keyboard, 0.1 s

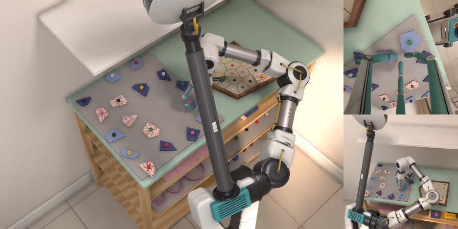R 103 1384 1028, -9 100 -1, -38 -5 -92, 23, tips 0 -18 199, 15 9 199, -16 9 199. Base. Camera 1445, 0 81 58, 100 0 0

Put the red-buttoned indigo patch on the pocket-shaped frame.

> a18 r1 s22 q6
